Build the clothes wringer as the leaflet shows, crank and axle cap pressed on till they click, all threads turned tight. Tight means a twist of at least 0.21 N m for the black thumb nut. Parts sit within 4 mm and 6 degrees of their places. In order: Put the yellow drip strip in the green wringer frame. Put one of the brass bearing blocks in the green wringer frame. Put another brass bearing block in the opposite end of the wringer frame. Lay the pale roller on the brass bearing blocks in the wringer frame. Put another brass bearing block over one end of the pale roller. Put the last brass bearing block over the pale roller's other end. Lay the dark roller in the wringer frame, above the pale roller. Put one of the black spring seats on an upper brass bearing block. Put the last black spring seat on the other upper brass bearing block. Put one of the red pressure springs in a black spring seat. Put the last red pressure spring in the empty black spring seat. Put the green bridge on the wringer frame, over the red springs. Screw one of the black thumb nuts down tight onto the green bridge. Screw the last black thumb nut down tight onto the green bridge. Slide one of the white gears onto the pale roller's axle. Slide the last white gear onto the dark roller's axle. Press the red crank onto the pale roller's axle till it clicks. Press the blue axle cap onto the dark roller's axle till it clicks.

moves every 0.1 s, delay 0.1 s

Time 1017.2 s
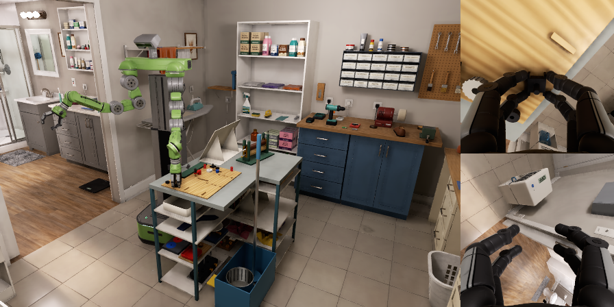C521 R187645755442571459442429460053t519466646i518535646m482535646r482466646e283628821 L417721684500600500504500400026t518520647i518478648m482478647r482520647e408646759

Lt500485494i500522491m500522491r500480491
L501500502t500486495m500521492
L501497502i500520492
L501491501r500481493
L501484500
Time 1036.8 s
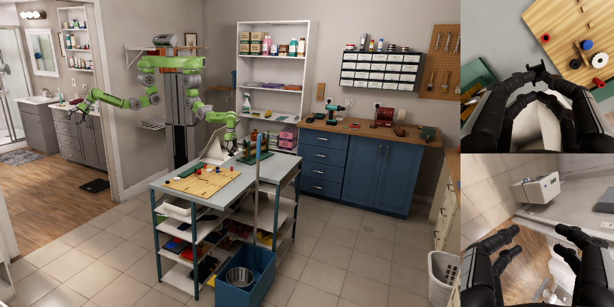C521 R215645786444571456445429456053t519466646i518535646m482535646r482466646e307628859 L502695765500600500407500463004t518511646i518491646m482494646r482505646e452637824

hold
hold
hold
hold
hold
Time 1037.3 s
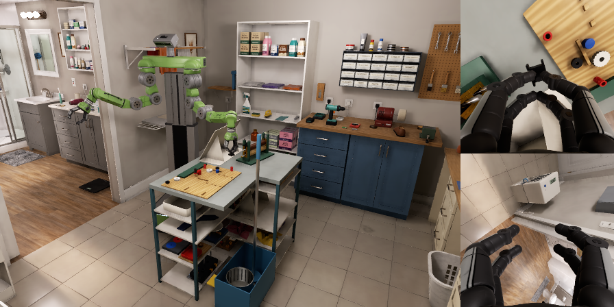C521 R216644788444570456445429456053t519466646i518535646m482535646r482466646e307628860 L502695766499600500407499463004t518511646i518491646m482494646r482505646e452637824

L504493505500495500500
L510484511500488500500
L518471519500478500500
L524460525500469500500
L529453529500463500500t500490495i500514493m500514493r500486493
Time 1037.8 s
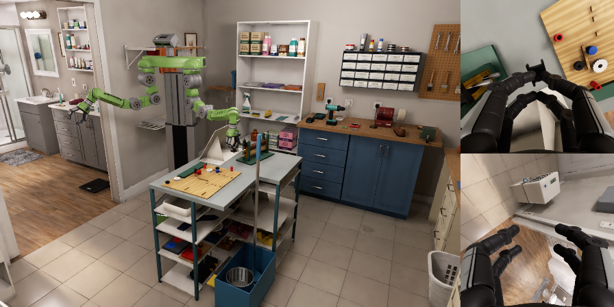C521 R216644788444571456445429456053t519466646i518535646m482535646r482466646e307628860 L507687771500600500418500443004t518511646i518491646m482494646r482505646e454635825

L531452530500460500500t500487495i500517492m500517492r500483492
L531453531500459500500t500485493i500520490m500519490r500481489
L531456531501459500500t500484492i500523488m500522488r500478487
L532467531501459501500t500482491i500525486m500524486r500475485
L532478531500460500500t500480490i500528485m500527484r500473484
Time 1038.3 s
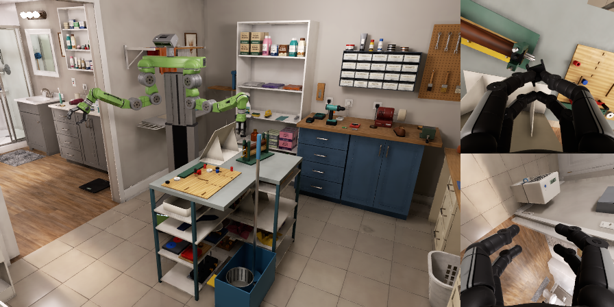C521 R216644788444571456445429456053t519466646i518535646m482535646r482466646e307628860 L525662788500600499483499402004t518511646i518491646m482494646r482505646e464623829

L531490532500460500500i500528484
L531496531501460500500t500481490
L531500531501460500500
L531500531500460500500
L531501531500459500500
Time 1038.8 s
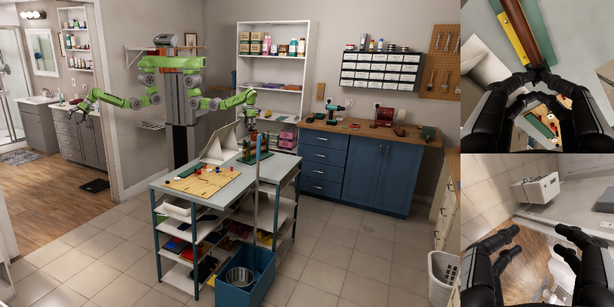C521 R216644788444570456445429456053t519466646i518535646m482535646r482466646e307628860 L539660802500600500546500411003t518510646i518491646m482495646r482504646e472622832

L531501531500459499500
L531501531500460499500
L530501532500460499500
L530500532501460500500
L531500532501460500500
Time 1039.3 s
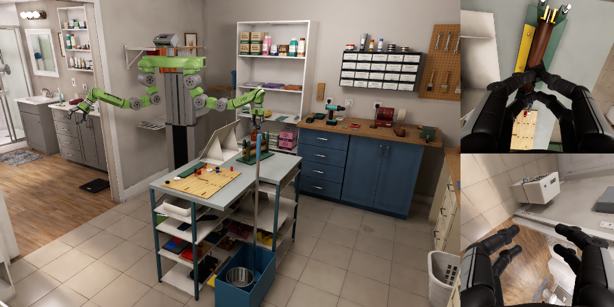C521 R216644787444571456445429456053t519466646i518535646m482535646r482466646e307628860 L557661819499600500596500471003t518510646i518491646m482495646r482504646e487623838

L531501531500460499500
L530503531500460499500
L528508529500461499500
L526514527500465499500
L518521520500475499500
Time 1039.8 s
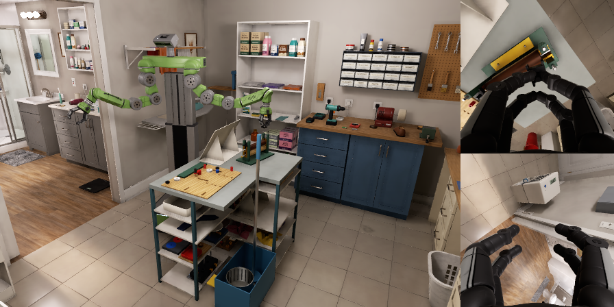C521 R216644788444570456445429456053t519466646i518535646m482535646r482466646e307628860 L573665834499600500592501539003t518510646i518491646m482495646r482504646e499620844

L511524512500485499500
L504521505500493499500
L500514501
L499507500t500483492i500524487m500523487r500477487
Lt500489495i500516492m500515492r500485492
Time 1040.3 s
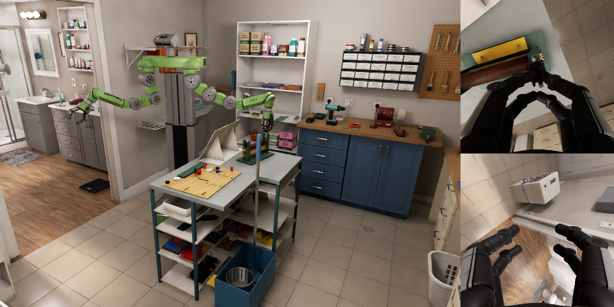C521 R216644788444570456445429456053t519466646i518535646m482535646r482466646e307628860 L576674837500600500586500552003t518510646i518491646m482495646r482505646e500621846

L499499501t500492496i500513494m500512494r500488494
hold
Lt500491496
L499501501
L499503501501500500500
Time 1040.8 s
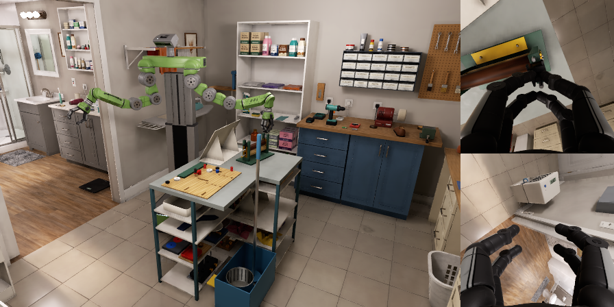C521 R216644788444570456445429456053t519466646i518535646m482535646r482466646e307628860 L576674837500600500586500551004t518511646i518491646m482494646r482505646e500622846

L498506501502500501500
L498507501
L499507501
L499505502
L499503502
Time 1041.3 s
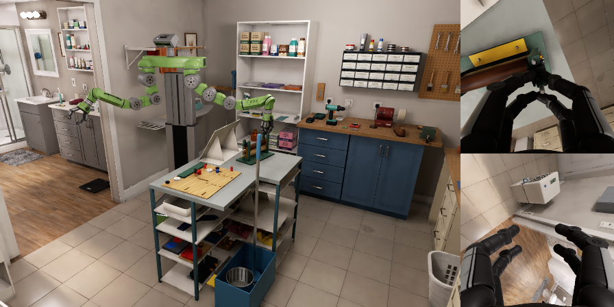C521 R216644788444570456445429456053t519466646i518535646m482535646r482466646e307628860 L576678837499600502586500551004t518511646i518491646m482494646r482505646e500622845

L499502501
hold
hold
hold
L499505501t500492497i500510496m500510496r500490496
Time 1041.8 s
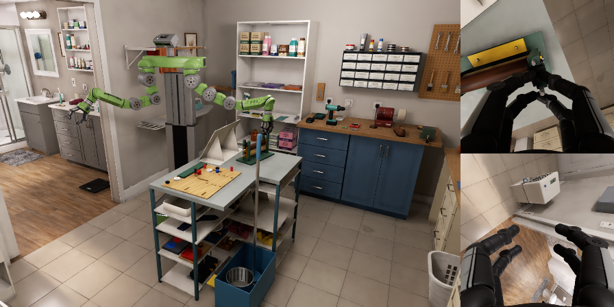C521 R216644788444570456445429456053t519466646i518535646m482535646r482466646e307628860 L576679837499600502586500551004t518511646i518491646m482494646r482505646e500622845

L499511501t500494498i500509497m500508497r500492497
L499517501i500507497m500507497r500493497
L498521501
L498523501i500509496m500509496
L497524500i500511496m500510496r500495500
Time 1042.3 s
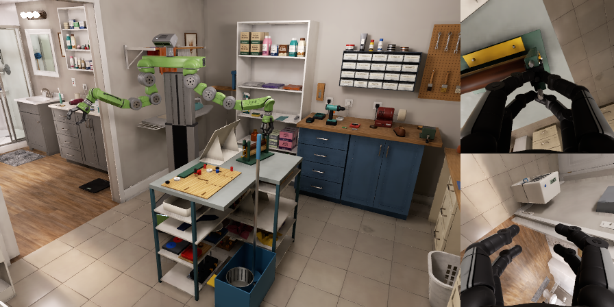C521 R215645788445571456444429456053t519466646i518535646m482535646r482466646e307628860 L576681838502600501586498552006t518510646i518488647m482492647r482502642e500622846

Li500512496m500511496r500495501
Lt500495497i500513495m500512495r500495501
Lt500494497i500514495m500513494r500494501
hold
L496520499t500495498i500513495m500512495r500495502
L496514499m500511495r500496502
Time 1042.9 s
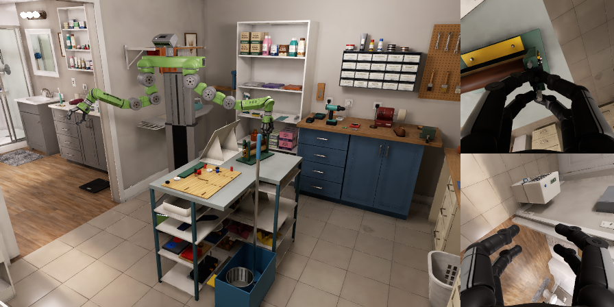C521 R215645788445571456444429456053t519466646i518535646m482535646r482466646e307628860 L577682838502600501585498552005t518509646i518488647m482492647r482501641e500622846

L496506499t500496498i500512496
L497498499502498503500
L498493500501495502500i500511496
L499493500501491501500i500510496m500510495
L500494501500488500500i500509497
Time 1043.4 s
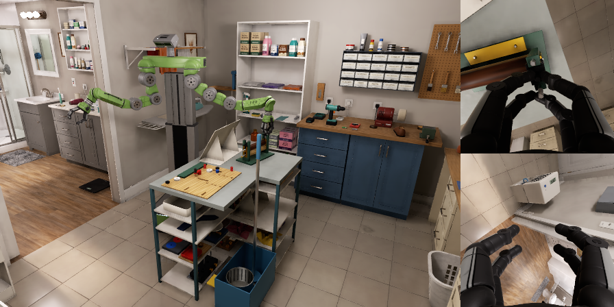C521 R216644787444570456445429456053t519466646i518535646m482535646r482466646e307628860 L576680837499600502582500558005t518511646i518489647m482492647r482503645e500622845

L500496502500486500500
L501498502500486500500
L502499501500488500500
L502500500500490500500
hold
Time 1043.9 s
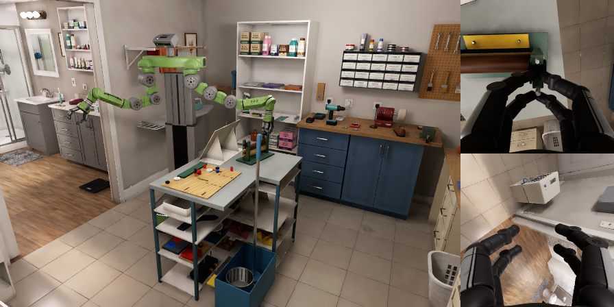C521 R216644788444570456445429456053t519466646i518535646m482535646r482466646e307628860 L577679838498600502568500573005t518511646i518489647m482492647r482504645e501620845

hold
hold
L499500501t500495498i500508496m500509496r500495498
L499501501t500496499i500508497m500508497
L499503501i500507497r500496498
L498505501
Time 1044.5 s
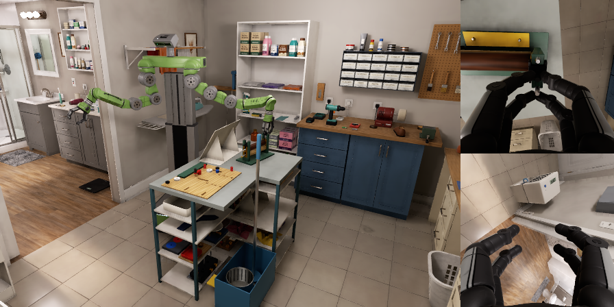C521 R216644788444570456445429456053t519466646i518535646m482535646r482466646e307628860 L577680838498600502566500575005t518511646i518490647m482492647r482504645e502619845

L499506501m500507497
L499507501t500496498i500505498m500506497r500497499
L500508501
L499510501
L499509501m500506498
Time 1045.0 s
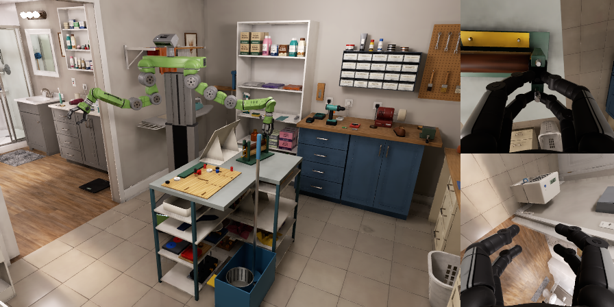C521 R216644788444570456445429456053t519466646i518535646m482535646r482466646e307628860 L577684838498600502566500575006t518511646i518489647m482492647r482505645e502620846

L499509501
L499507501
L499505501
hold
hold
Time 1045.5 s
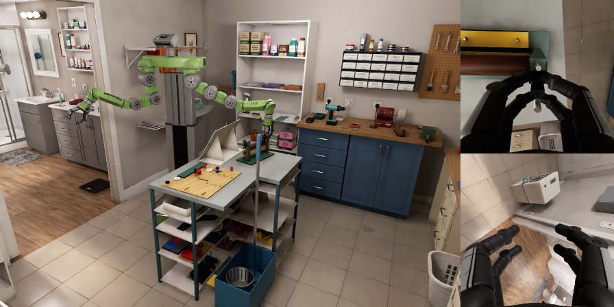C521 R216644788444570456445429456053t519466646i518535646m482535646r482466646e307628860 L577687838498600502566500575006t518511646i518489647m482492647r482505646e502620846

hold
L499501501
L499502501t500497499i500504498m500504498r500497499
L499502501t500499500i500501500m500501500r500499500
Lt500501500i500499500m500499500r500501500
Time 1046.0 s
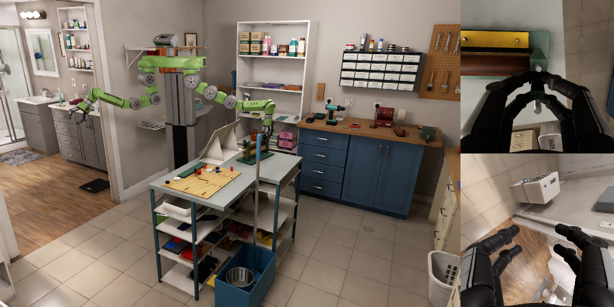C521 R216644788444570456445429456053t519466646i518535646m482535646r482466646e307628860 L577687838499600502566500575006t518511646i518489647m482492647r482505646e502620846

Lt500502500i500499500m500499500r500502500
Lt500502500i500498500m500498500r500502500
Lt500502500i500497500m500497500r500503500
Lt500505500i500493501m500492500r500509501
Li500492500m500489499r500513501
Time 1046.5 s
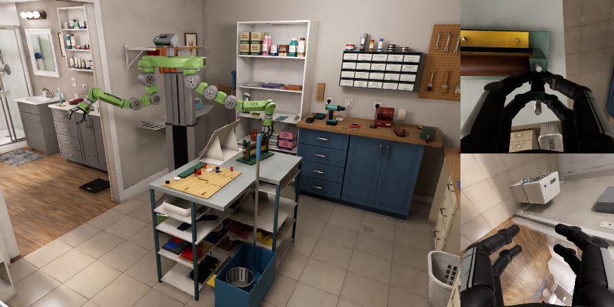C521 R216644788444570456445429456053t519466646i518535646m482535646r482466646e307628860 L577688838498600502566500575012t518515646i518487646m482488647r482508646e502620846

Li500492500m500490499r500514501
Li500493500m500496499r500511500
Li500498500m500500501r500502500
Li500502500m500502500r500498500
hold
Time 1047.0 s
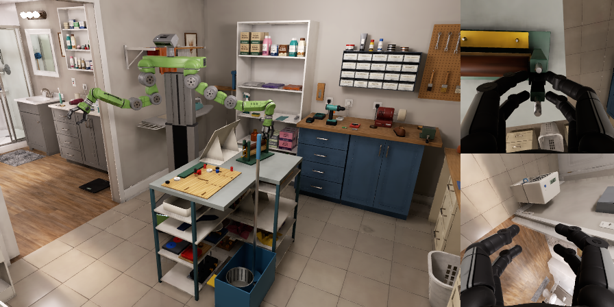C521 R216644788444570456445429456053t519466646i518535646m482535646r482466646e307628860 L577688838498600502566500575023t518518646i518479646m482481647r482521646e501620846

Lm500501500
Lr500499500
hold
L499494501
L499486501
L500471501
L498459500
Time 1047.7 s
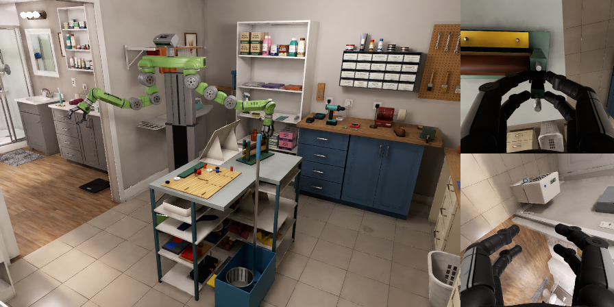C521 R216644788444570456445429456053t519466646i518535646m482535646r482466646e307628860 L577684838499600502566500575020t518518646i518482646m482482647r482518646e501620846

L495454492500499500500
L490460481500498500500t500503500i500497500m500497500r500503500
L484476464500497500500t500504500i500496500m500496500r500504500
L479492451500495501500r500503500
L475504444500495501500
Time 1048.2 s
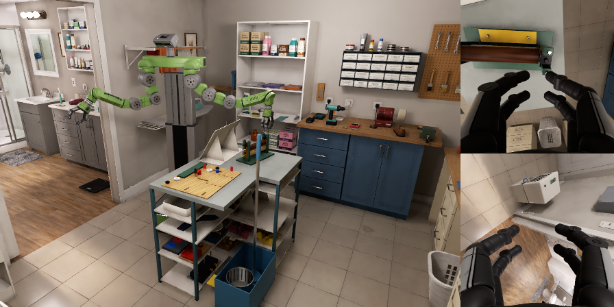C521 R216644788444570456445429456053t519466646i518535646m482535646r482466646e307628860 L573667827499600502563499577026t518521646i518479646m482479647r482521646e498621839

L473508443499495500500
L470510443499495500500
L469509445499494500500
L466509447499494500500
L464510449499495500500
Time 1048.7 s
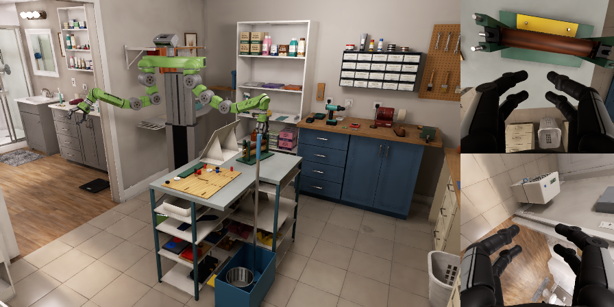C521 R216644787444570456445429456053t519466646i518535646m482535646r482466646e307628860 L559671798500600501555499583028t518522646i518478646m482478647r482522646e489628825

L462511450499495500500
L460513452500495500500
L460517456499495500500
L460524460499495501500
L460530463499496501500
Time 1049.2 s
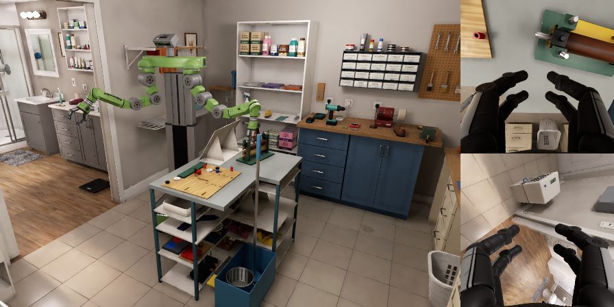C521 R216644787444571456445429456053t519466646i518535646m482535646r482466646e307628860 L539679772500600501547499588028t518522646i518478646m482478647r482522646e478635815

L461533465499496500500
L460535466499496499500
L459535466499496499500
L460534468499496500500
L463531471499496500500
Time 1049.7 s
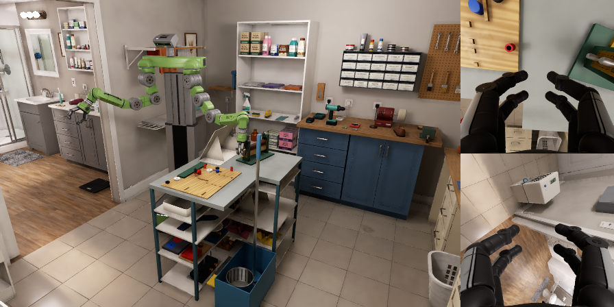C521 R216644788444570456445429456053t519466646i518535646m482535646r482466646e307628860 L521696755500600501541499591028t518522646i518478646m482478647r482522646e468640810

L472523479499497500500
L482514487
L492506495499499500500
hold
hold
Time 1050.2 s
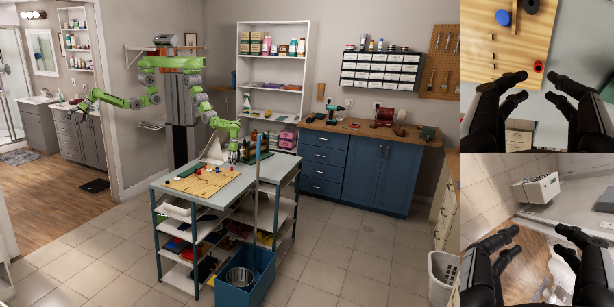C521 R216644787444571456445429456053t519466646i518535646m482535646r482466646e307628860 L508707744500600500537500593028t518522646i518478646m482478647r482522646e462642806

L500499501
hold
L500503501
L500507502
L501515502
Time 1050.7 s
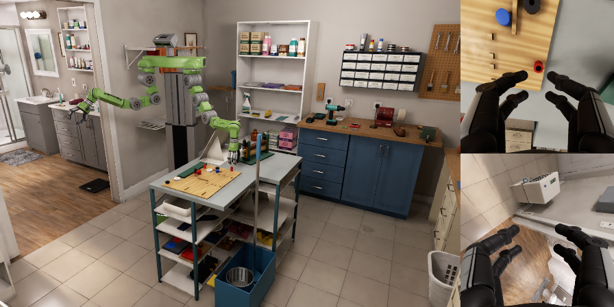C521 R216644787444571456445429456053t519466646i518535646m482535646r482466646e307628860 L508708745500600500537500593028t518522646i518478646m482478647r482522646e462642806

L502519502
L501520502
L500517501
L500510500
L499505501
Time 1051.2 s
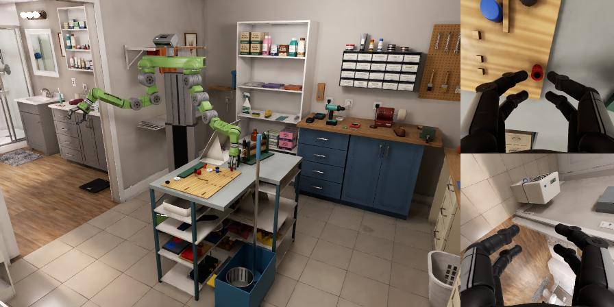C521 R216644788444570456445429456053t519466646i518535646m482535646r482466646e307628860 L509717745500600500537500593028t518522646i518478646m482478647r482522646e463640805

hold
Lt500498500i500502500m500503500r500498500
Lt500495500i500504500m500505500r500495500
Lm500505500
Lt500495500i500504500m500505500r500495500
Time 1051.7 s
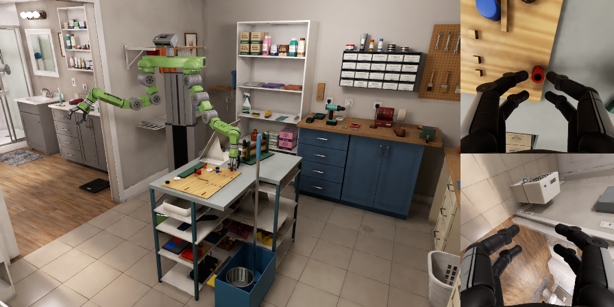C521 R216644788444570456445429456053t519466646i518535646m482535646r482466646e307628860 L509718745500600500537500593023t518519646i518480646m482481647r482519646e463640805

Lt500495500i500504500m500505500r500495500
Li500504500m500505500r500495500
Lt500501500i500499500m500505500r500495500
Lt500501500m500506500r500495500
Lm500506500r500495500
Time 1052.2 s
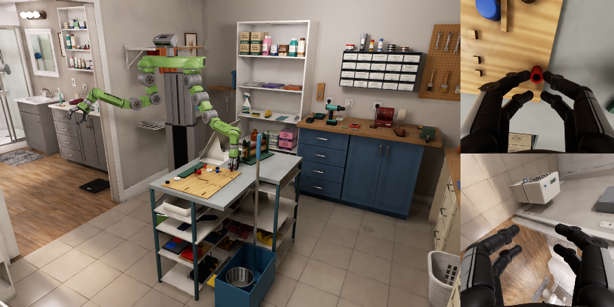C521 R216644788444570456445429456053t519466646i518535646m482535646r482466646e307628860 L509718745500600500537500593018t518516647i518482647m482488647r482512647e463640805

Lm500506500r500495500
Lm500505500r500495500
Lt500498500i500501500m500502499r500499500
Lt500493497i500509497m500509495r500492496
Lt500497499i500502500m500503499r500497499
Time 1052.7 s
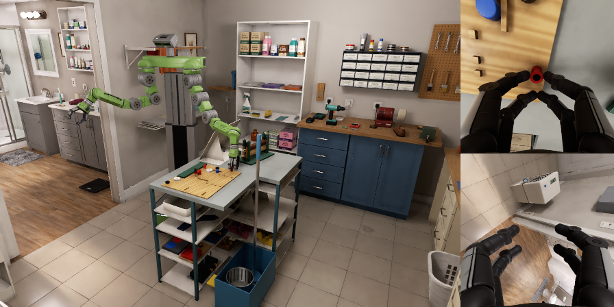C521 R216644788444570456445429456053t519466646i518535646m482535646r482466646e307628860 L509718745500600500537500593017t518515647i518482646m482494647r482508647e463640805

Lt500498499i500503499m500504498r500496498
Lt500493498i500510497m500511495r500489495
Lt500488495i500518492m500519490r500481490
Lt500487495i500519492m500520490r500480490
hold
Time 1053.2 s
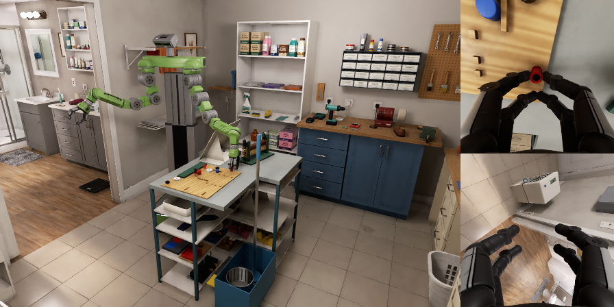C521 R216644788444570456445429456053t519466646i518535646m482535646r482466646e307628860 L509718745500600500537500593013t518513646i518484646m482495646r482506646e463640805

L500497501m500519490
L500494501
L500488501
L500480502500501500500
L503471507
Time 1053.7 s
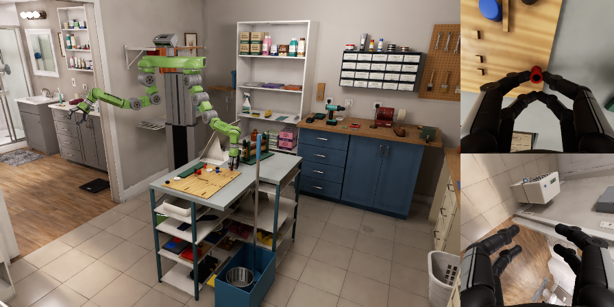C521 R216644787444571456445429456053t519466646i518535646m482535646r482466646e307628860 L509715745500600500537500593012t518513646i518484646m482495646r482506646e463641806

L507464513500502500500
L513460524500505500500
L519457533500507500500
L524456540501508500500
L525455543501509501500
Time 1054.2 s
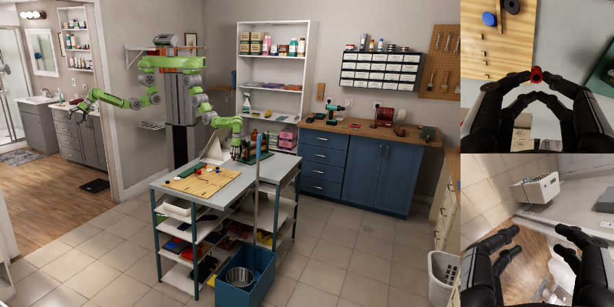C521 R216644788444571456445429456053t519466646i518535646m482535646r482466646e307628860 L515696755500600499544501590012t518513646i518484646m482495646r482506646e464644814

L526455544501509501500
L526455543501509500500
L523460538501508500500
L520465534501507500500
L519470533501507501500
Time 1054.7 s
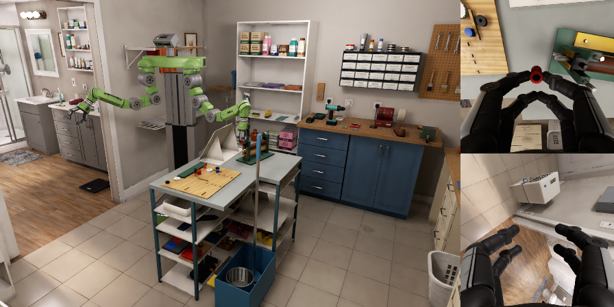C521 R216644788444570456445429456053t519466646i518535646m482535646r482466646e307628860 L526676774500600499556501583012t518513646i518484646m482495646r482506646e470640820

L519477534501507501500
L518489533501507500500
L513507524500505500500
L507519514
L503520505500501500500
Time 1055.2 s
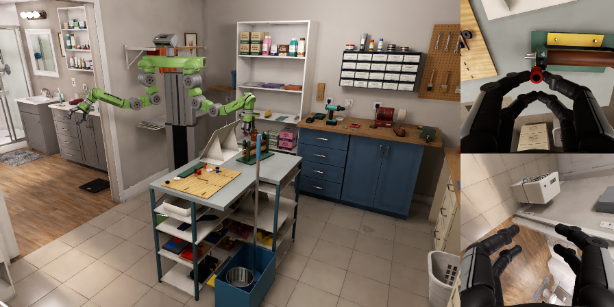C521 R216644788444570456445429456053t519466646i518535646m482535646r482466646e307628860 L536669790499600499566501575012t518513646i518484646m482495646r482506646e474635827

L501512501
L499505501
hold
hold
hold
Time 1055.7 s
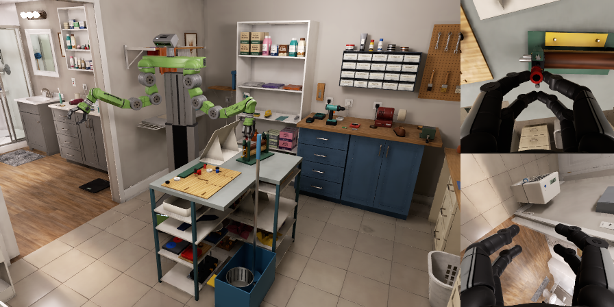C521 R216644787444571456445429456053t519466646i518535646m482535646r482466646e307628860 L536674791500600500566501575012t518513646i518484646m482495646r482506646e473637827

hold
L499503501
L499508502501500499500
L500512502
L500513502e498505502
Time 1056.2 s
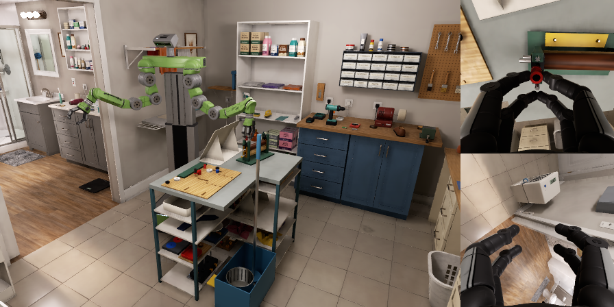C521 R216644788444570456445429456053t519466646i518535646m482535646r482466646e307628860 L536676791500600500566500575012t518513646i518484646m482495646r482506646e473638827

L500510502e498503502
L500507502e498503501
L500505501e499503501
L500502501e499501500
L500500501
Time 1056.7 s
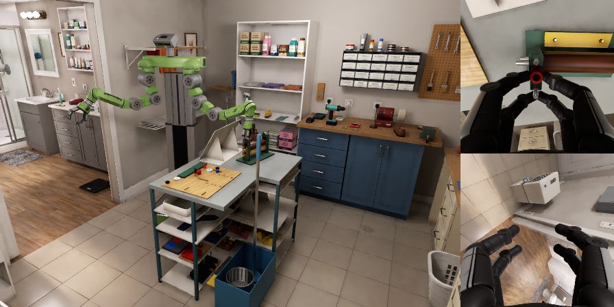C521 R216644788444570456445429456053t519466646i518535646m482535646r482466646e307628860 L536681791500600501566499575012t518513646i518484646m482495646r482506646e472640828

hold
hold
hold
L499501501
L499503501
L499505501
